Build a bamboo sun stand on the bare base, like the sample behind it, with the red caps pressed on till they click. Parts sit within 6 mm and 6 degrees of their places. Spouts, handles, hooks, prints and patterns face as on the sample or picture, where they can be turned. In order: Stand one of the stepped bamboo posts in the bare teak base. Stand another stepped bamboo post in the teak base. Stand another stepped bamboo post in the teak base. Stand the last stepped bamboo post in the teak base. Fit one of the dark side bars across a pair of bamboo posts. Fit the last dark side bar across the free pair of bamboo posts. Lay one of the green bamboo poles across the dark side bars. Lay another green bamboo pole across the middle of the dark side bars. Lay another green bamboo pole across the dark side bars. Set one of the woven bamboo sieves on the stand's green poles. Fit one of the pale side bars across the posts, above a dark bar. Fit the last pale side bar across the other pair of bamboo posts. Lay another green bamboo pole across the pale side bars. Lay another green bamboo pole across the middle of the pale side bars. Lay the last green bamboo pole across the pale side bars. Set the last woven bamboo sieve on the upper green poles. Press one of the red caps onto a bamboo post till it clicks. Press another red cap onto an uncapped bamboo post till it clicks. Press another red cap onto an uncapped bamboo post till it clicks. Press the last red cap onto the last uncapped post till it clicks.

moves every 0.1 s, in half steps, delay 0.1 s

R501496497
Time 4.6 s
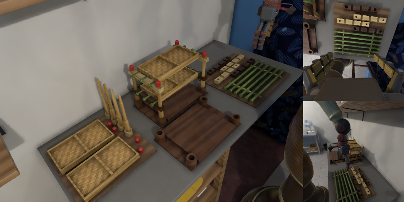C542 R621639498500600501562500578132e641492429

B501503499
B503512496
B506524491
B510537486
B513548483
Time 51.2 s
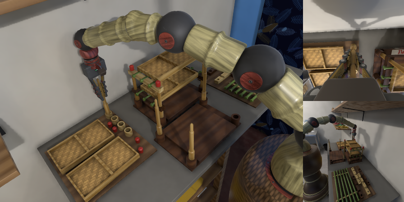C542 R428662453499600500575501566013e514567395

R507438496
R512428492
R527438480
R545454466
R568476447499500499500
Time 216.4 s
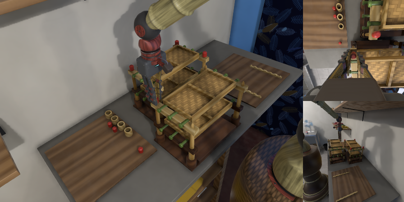C542 R492637412499600500574501567019e566516360

hold
R507490499
hold
hold
hold
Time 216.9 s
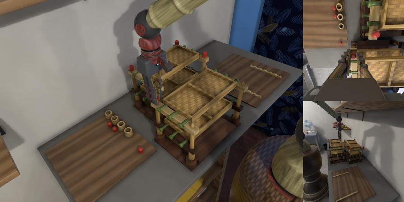C542 R492636411498600500574501567019e568515359

R503500500
R503502500500500500510
R503502500500500500508
hold
hold
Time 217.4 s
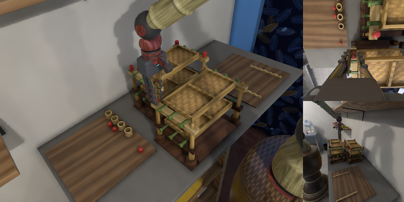C542 R492637412498600500574501567019e567515359

hold
R504498499
R504494499501500499505
R504480499
R501462499
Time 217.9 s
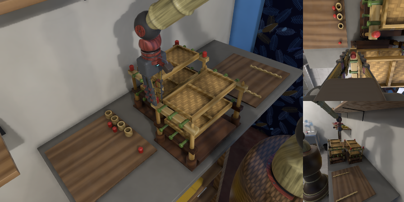C542 R492637412499600501574500567027e567515359

R497446497
R492440494
R476454487
R461476476
R447512467
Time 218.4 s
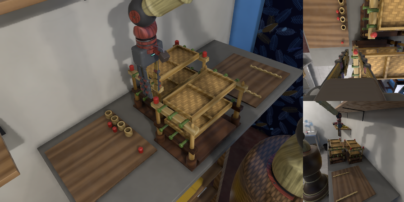C542 R489625409499600501574500567032e569513357

R442540464
R450572465
R460588469
R472598474
R479602478
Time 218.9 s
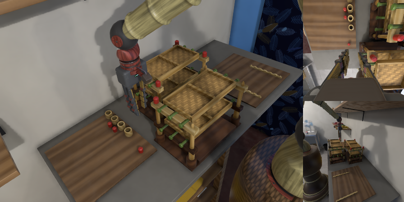C542 R475640401500600501574499567032e558518359

R485604481
R488608484
R490606487
R495608489
R496600493500500503500
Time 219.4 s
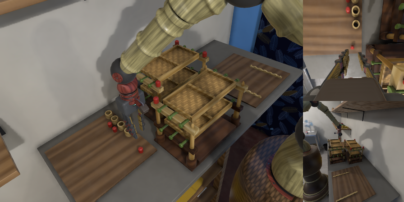C542 R471667397500600501575500567032e544528363

R499590496
R501566499
R504542499
R504516499
R506504500
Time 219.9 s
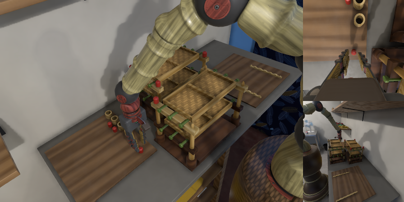C542 R470685396499600500575500567032e535538367

hold
hold
hold
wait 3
R503506500
R503516500
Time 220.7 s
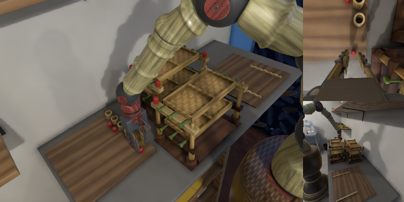C542 R470686397499600501575500567032e534538367

R503524500
R500524500
R500522500
R501518499
R503508500
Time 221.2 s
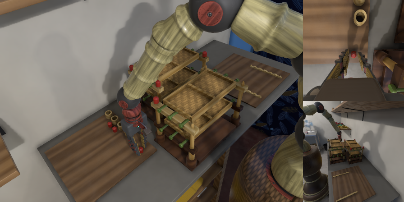C542 R470692397499600500575500567032e531542368

hold
hold
R503496500500500500476
hold
hold
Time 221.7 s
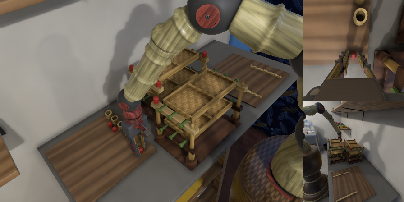C542 R470693397499600500575500567032e531543369

Re503510497
hold
hold
hold
hold
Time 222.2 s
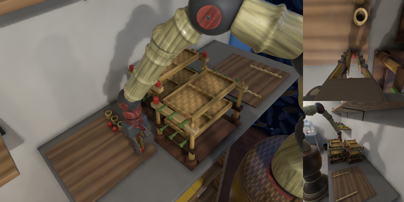C542 R470693397499600501575500567019e531543368

hold
hold
R503492500
R503478500
R504458499
